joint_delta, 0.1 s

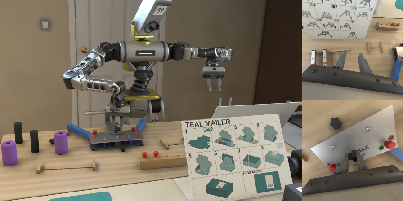R joints 56 47 -65 98 68 -92 59, 449 -234 73, 0 0 -100, -23 -97 0, 23. L joints 77 77 -70 126 71 -68 36, 457 275 253, 57 -15 -81, -26 -97 -1, 36. Torso joints 420. Base. Camera 1925 -550 670, -91 30 -28, 30 95 4

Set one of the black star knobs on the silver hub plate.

R490505505503496503541496 B500500500
